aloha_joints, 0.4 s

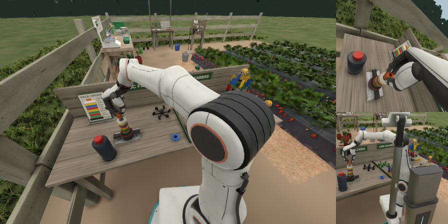R joints -33 8 93 10 58 -60, 511 408 230, -1 0 -100, 40 92 0, 18, tips 22 45 176, 35 83 178, 9 86 177, -14 61 79, -31 60 72. Torso joints 378. Base. Camera 25 153 670, 73 -4 -68, -6 -100 0
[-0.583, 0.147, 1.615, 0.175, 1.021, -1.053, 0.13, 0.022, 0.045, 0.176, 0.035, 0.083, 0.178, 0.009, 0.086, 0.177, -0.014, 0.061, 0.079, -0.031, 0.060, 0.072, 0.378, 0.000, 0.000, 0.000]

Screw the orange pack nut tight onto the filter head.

[-0.588, 0.144, 1.630, 0.182, 0.981, -1.022, 0.02, 0.027, 0.082, 0.162, 0.030, 0.063, 0.170, 0.008, 0.069, 0.170, -0.014, 0.062, 0.079, -0.031, 0.060, 0.072, 0.378, 0.000, 0.000, 0.000]
